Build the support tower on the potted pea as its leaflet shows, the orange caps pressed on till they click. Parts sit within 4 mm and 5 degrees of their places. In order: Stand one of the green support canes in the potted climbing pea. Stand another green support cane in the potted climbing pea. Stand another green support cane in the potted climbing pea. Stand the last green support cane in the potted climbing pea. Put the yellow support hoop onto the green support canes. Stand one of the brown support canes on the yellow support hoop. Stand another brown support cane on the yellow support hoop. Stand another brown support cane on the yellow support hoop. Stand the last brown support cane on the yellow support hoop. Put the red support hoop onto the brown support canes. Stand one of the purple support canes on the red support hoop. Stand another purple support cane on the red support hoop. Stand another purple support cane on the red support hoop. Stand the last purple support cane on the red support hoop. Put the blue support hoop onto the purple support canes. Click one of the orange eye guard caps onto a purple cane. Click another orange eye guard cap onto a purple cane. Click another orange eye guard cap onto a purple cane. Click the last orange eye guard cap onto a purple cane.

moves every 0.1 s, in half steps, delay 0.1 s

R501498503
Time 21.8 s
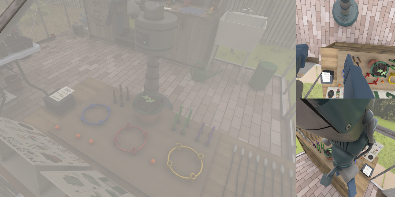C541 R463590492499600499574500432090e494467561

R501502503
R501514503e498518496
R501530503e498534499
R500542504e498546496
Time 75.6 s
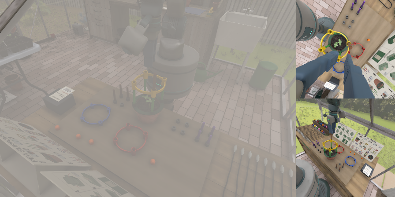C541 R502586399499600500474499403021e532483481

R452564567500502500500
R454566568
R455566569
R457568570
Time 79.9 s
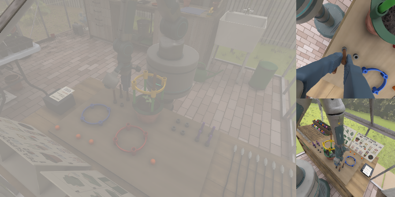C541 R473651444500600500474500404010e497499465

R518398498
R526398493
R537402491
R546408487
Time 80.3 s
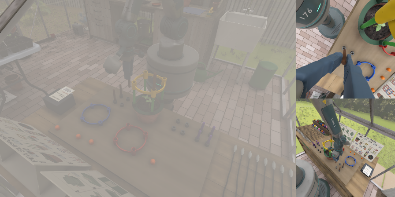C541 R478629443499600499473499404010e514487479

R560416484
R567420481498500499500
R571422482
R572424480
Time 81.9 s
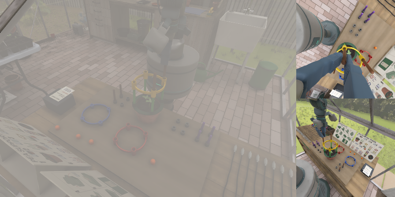C541 R521592415499600498473498404010e539480497

hold
hold
R503510502503500499500
R505522503
R503528502
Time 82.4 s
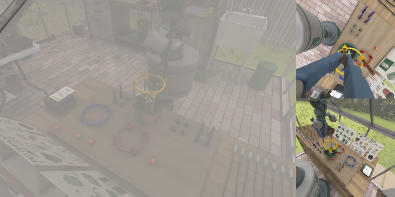C541 R521594415500600499473499404010e539480495

R501524503
R501518503
R501512503
R501506503
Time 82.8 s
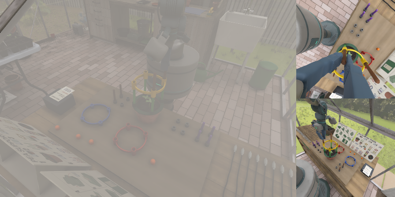C541 R521599415500600500473499404010e538481492

hold
hold
hold
hold
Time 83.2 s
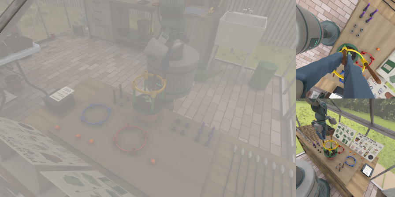C541 R521600415500600499473499404010e538481491

hold
R501502503500500500511
hold
hold
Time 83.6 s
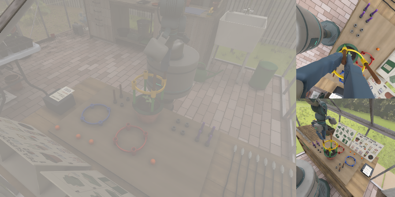C541 R521600415500600499473499404010e538481491

hold
R501496503
R501478503
R498456499
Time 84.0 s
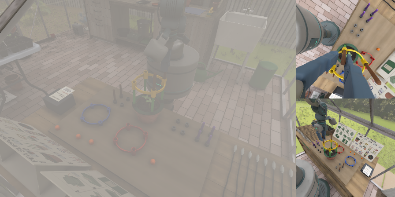C541 R521600415500600500473499404021e538481491

R493436500500498500500
R486426503500496500500
R471446508500494500500
R452482512500494500500
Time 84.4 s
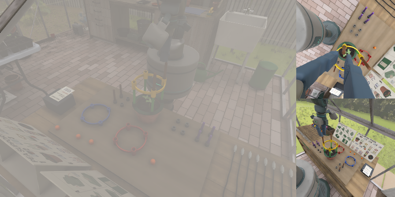C541 R519586415500600499475499403021e539480497

R436522514500494500500
R428552515500492500500
R425566520500492500500
R424570525500492500500
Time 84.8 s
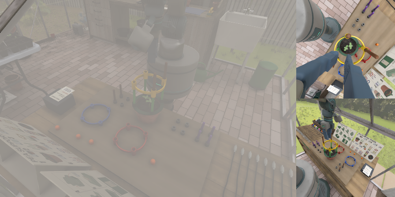C541 R505593417501600499481499402021e536480495

R425572528501492503500
R427572529501492503500
R428572530499492502500
R429570533499490502500
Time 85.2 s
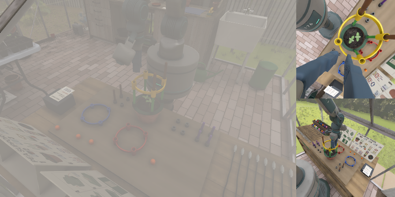C541 R488609423501600500487500401021e528482485

R428570534501490503500
R429572535501492503500
R429572535501492503500
R431572534499492502500
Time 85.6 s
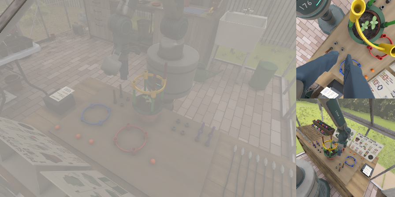C541 R472625429501600500493500400021e515487476

R434570531499492502500
R441568529501492503500
R460558522
R478544512
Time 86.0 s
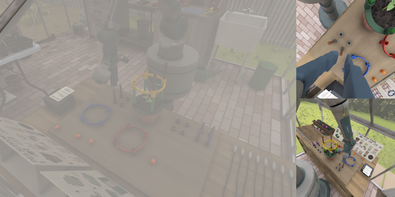C541 R458640435501600500499500400021e500495470

R491530506
R501518503
R503508502
R502502501
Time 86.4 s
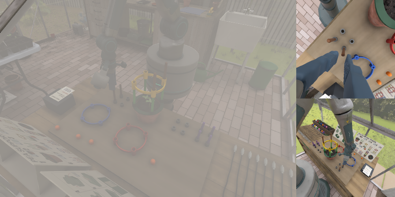C541 R456646436500600500499500400021e494500467

hold
hold
R500512500
R498530499
